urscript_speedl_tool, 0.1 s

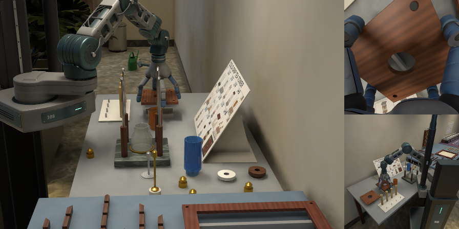R -55 653 1947, 0 100 0, 97 0 25, 156, tips 0 -87 157, 88 0 158, 0 88 158, -88 0 158. Base. Camera 1459, 0 35 94, 100 0 0

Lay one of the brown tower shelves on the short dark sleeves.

speedl(in_tool([-0.091, -0.067, -0.216, 0.00, 0.00, 0.00]), a=5)
rq_move(31)
set_thumb([0.000, 0.000, 0.000])
set_index([0.000, 0.000, 0.000])
set_middle([0.000, 0.000, 0.000])
set_ring([0.000, 0.000, 0.000])
set_base([0.000, 0.000, 0.00])
